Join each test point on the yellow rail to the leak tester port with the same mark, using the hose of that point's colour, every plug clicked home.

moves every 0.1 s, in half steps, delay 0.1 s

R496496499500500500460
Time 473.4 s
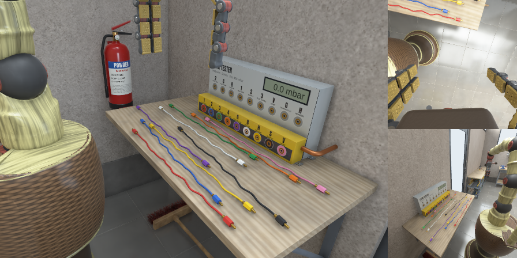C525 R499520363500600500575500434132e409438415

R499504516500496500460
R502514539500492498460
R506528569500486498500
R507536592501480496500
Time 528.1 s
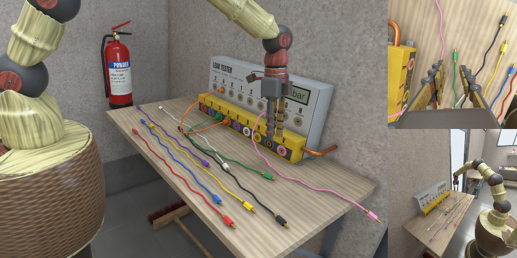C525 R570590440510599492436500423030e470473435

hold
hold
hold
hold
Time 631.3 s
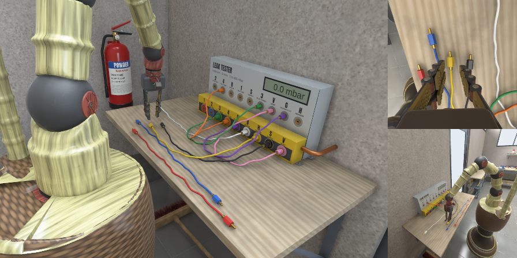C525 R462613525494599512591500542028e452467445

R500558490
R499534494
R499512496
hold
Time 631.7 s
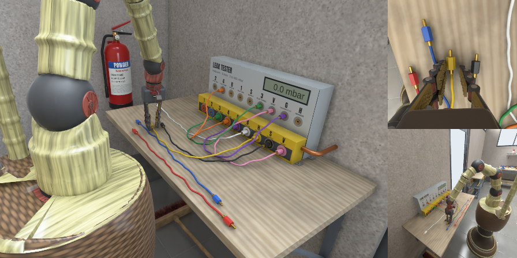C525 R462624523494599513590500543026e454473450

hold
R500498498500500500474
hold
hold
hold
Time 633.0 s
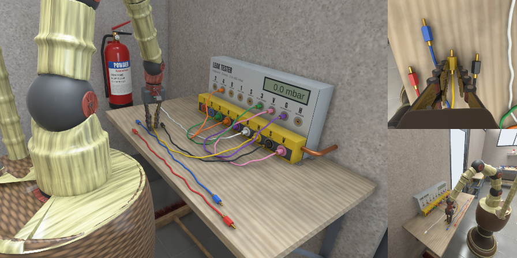C525 R462624523494599513590500543016e454474450

R500468498500502500500
R503440497500504500500
R518414492500514500500
R539412482500524500500
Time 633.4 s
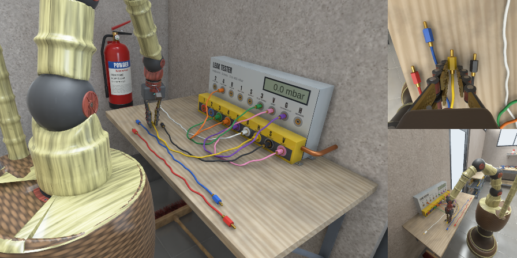C525 R462619524494599513591500542016e453470447

R571426474500530500500
R593448467498530500500
R604464463498530500500
R604466463498528500500
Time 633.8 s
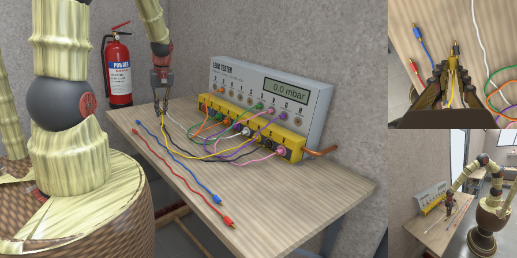C525 R475604519496599514597500524016e457462437

R604466463500528498500
R604464463500528498500
R605464461498528498500
R605464461498528500500
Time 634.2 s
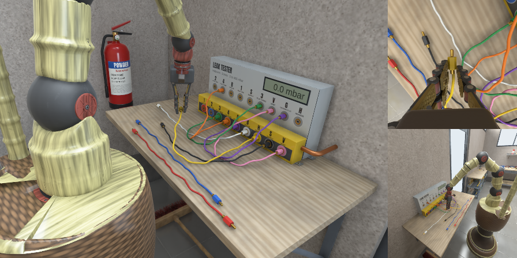C525 R496598512499599515600501504016e464459431

R604466463500528500500
R606466464500528498500
R604464463498528498500
R604464463498528498500
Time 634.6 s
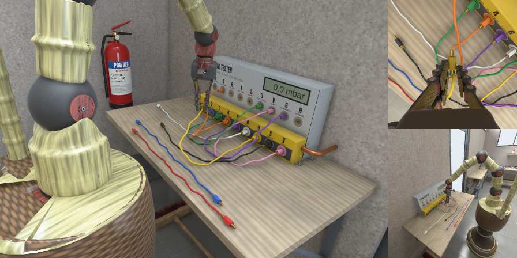C525 R518591505501599515599501484016e471458426

R604464463498528498500
R605466461500530498500
R603466459500530498500
R601470456500528500500
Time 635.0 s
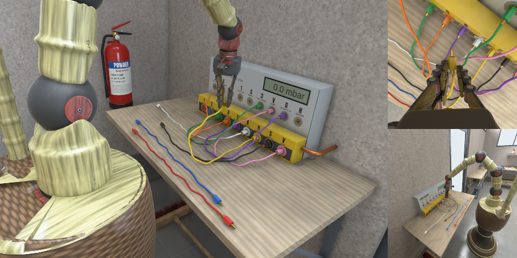C525 R540584498505599514593501464016e478458423

R600474452498528500500
R600480446498528498500
R597486439500528498500
R590494432500530498500
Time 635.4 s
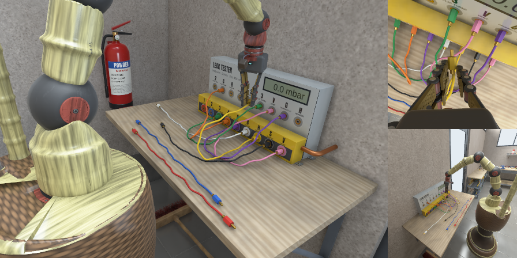C525 R561579488507599512584501446016e487460420

R587498427500530498500
R584506426498528498500
R581524440498528498500
R576542459498530498500
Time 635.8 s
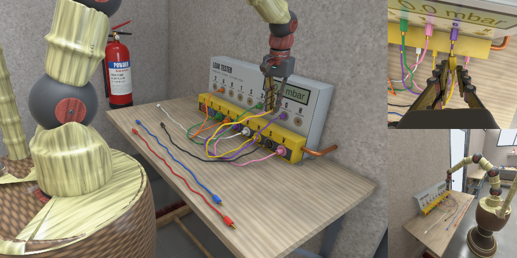C525 R580580474509599511571501430016e495463415

R556552488498524500500
R533548507500514498500
R512530513500506498500
hold
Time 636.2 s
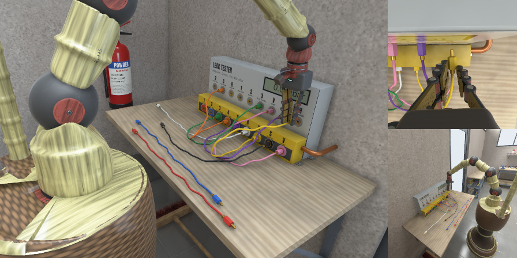C525 R593590470511599508558500419016e505471417

hold
hold
R498498500
hold
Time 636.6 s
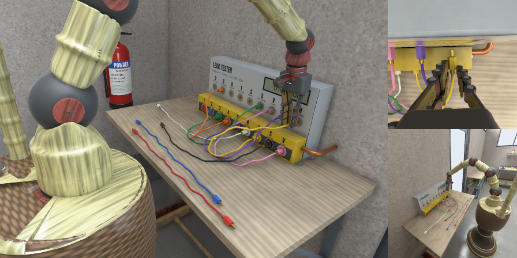C525 R593591470512599509558500418016e505471418

R498498502
R495498503
hold
hold
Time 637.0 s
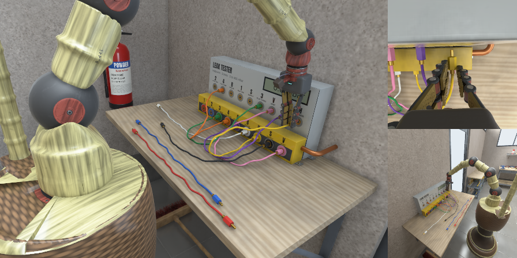C525 R593591471511599508558500418016e506472418

hold
hold
R502496500
R505494503
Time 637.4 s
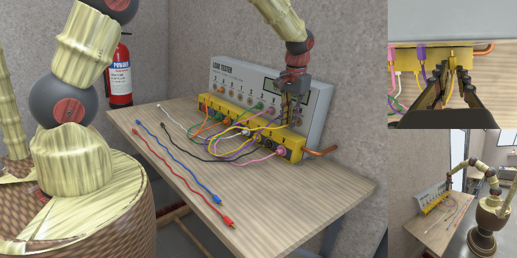C525 R593591471511599508558500418016e506472418

R509494506500498500500
R510496508
R512496509
R512494509500500498500
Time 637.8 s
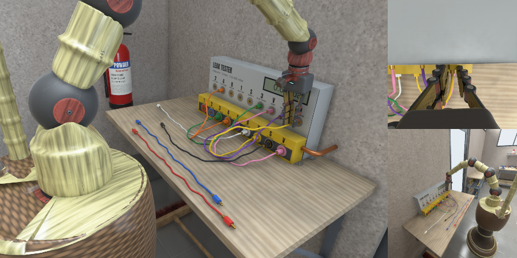C525 R595591472511599508558500419016e507473419

R510494508
hold
hold
hold
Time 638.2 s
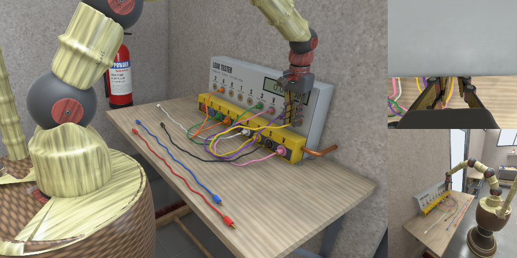C525 R596591473511599508558500419016e509475420

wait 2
R510494508503500497500
R517492514503500495500
R525490518504498493500
R530486523506498491500
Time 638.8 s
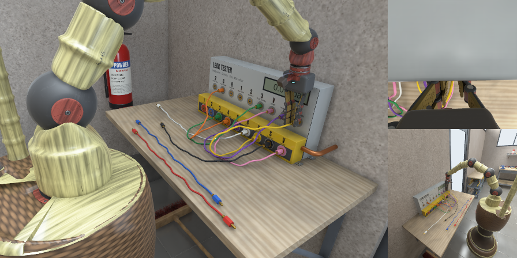C525 R596591473511599508558500419016e509475420

R537484526508498490500
R541482529
R537482526509500488500
R536482524
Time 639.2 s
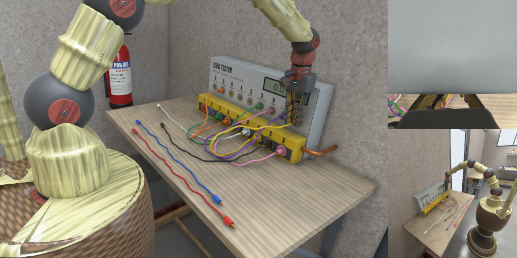C525 R598591474510599508559500419016e511478421

R525486518506500489500
R514490511506502493500
R503494503503502495500
R496496499501502496500
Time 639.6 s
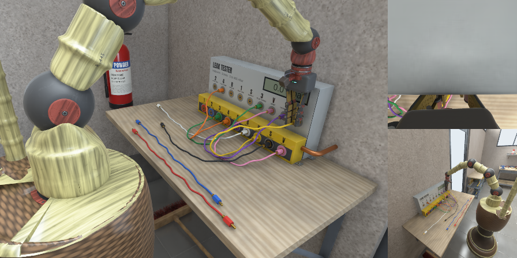C525 R598591474510599508559500419016e511477421

R495496497
hold
R495496497
hold
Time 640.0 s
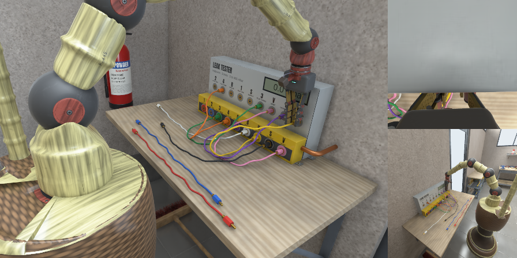C525 R598591474511599508559500419016e509475421

hold
hold
R495496497500500500511
hold
hold
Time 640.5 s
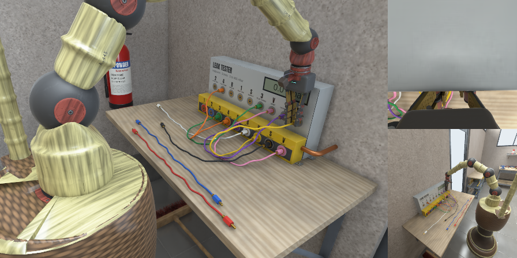C525 R598591474511599508559500419016e509475420

hold
hold
hold
hold
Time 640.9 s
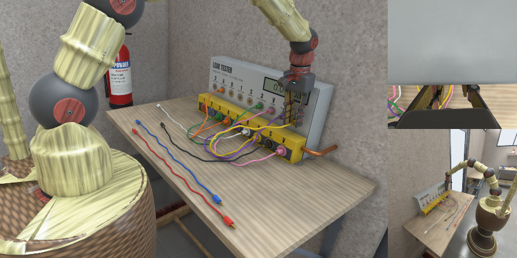C525 R597591473511599508559500419027e508475420

hold
R496484499
R491458496
R475436495500494500503
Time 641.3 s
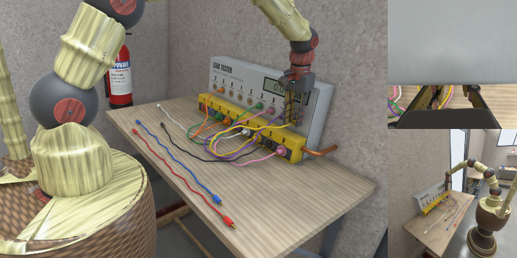C525 R597590473511599508559500419027e508474420

R451428498500484500500
R426446511500474500500
R409476532500472500500
R400500546500472502500
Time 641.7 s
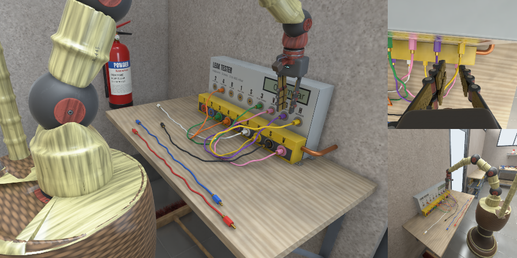C525 R586578474511599510568500427027e500466417

R399506552500472502500
R399504550500472500500
R398504546500472500500
R398502546502470502500
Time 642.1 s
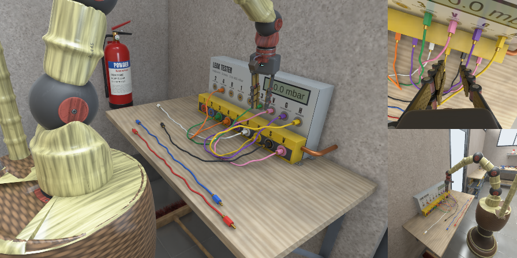C525 R566580485509599511581499442030e489461419

R400502546502470502500
R402504546502472502500
R402504548500472502500
R400508548500472502500
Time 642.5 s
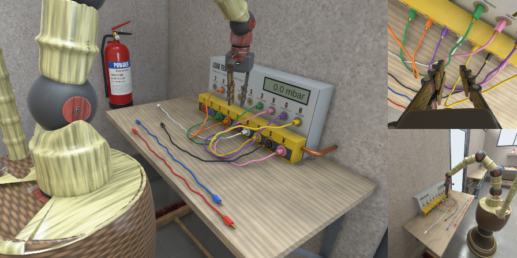C525 R545581494506599513592499460030e480458421

R400510546500472502500
R402514544502472502500
R404518545502472500500
R405524543502472500500
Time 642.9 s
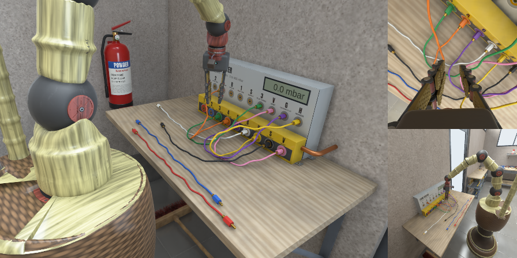C525 R524584505503599513598499479030e472457424

R407528543502472502500
R407530543502472502500
R407532543502470502500
R407532543502470502500
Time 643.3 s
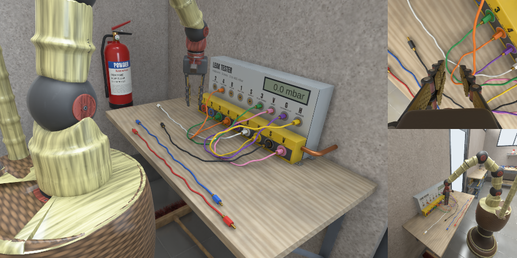C525 R505590514501599514600499499030e467458430

R407532541502472502500
R407532543500472500500
R407532543502472500500
R416528539502476500500
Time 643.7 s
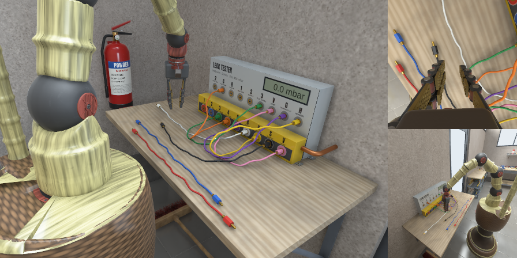C525 R485598524498599513598499520030e461462437

R432522528502480502500
R459510518502486502500
R484502507
hold
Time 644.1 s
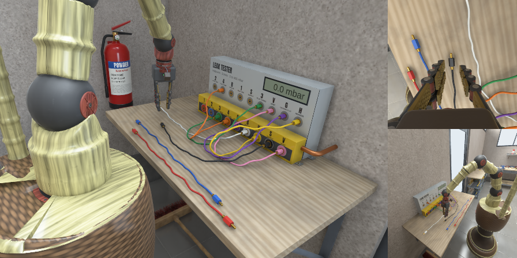C525 R473602530496599513595500532030e456465443

hold
hold
R498496498
R499496496
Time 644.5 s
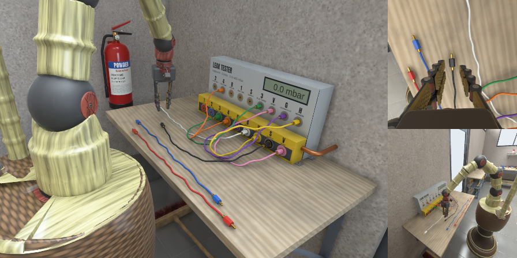C525 R473602530495599513595500532030e456466443

R499494496
hold
hold
R501496496
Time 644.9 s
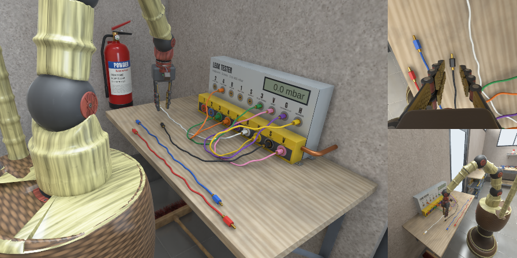C525 R473602529495599513595500532030e456465443

hold
R501506494
R502524490500498500500
R503550484500496500500
R504568480500496500500
R504574482
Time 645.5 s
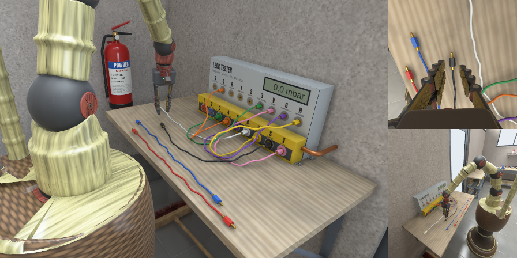C525 R473608528495599513594500533030e457468445

R503566488
R502550492
R501530494
R501514496
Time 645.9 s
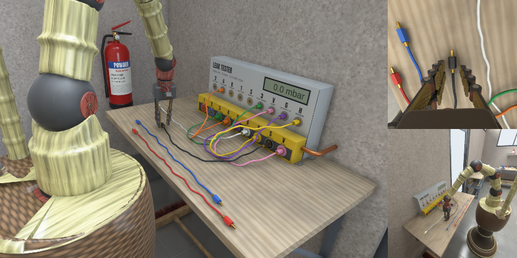C525 R474622526495599513594500534030e459475450

R501502496500498500500
hold
R500498498500500500470
hold
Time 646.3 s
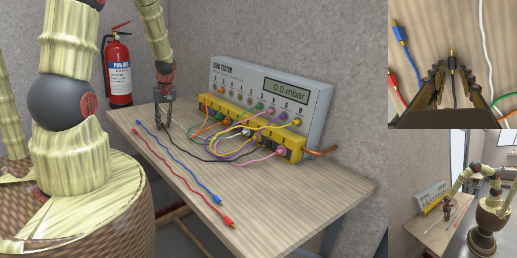C525 R474624526495599513594500535030e459476451

hold
hold
hold
hold
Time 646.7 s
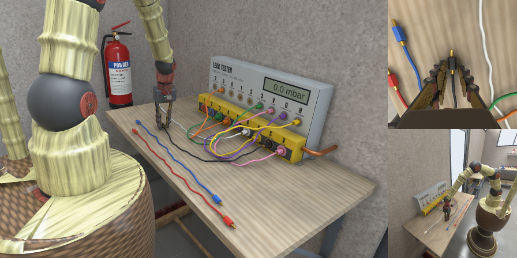C525 R474624526495599512594501535020e459476451

hold
hold
hold
hold
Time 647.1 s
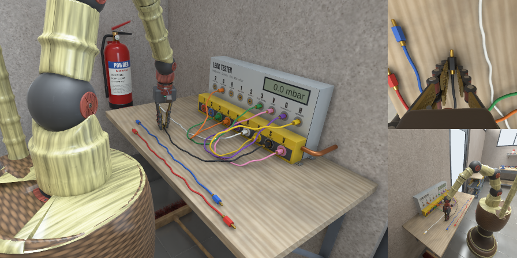C525 R474624526495599513594500535017e459476451

hold
hold
hold
hold
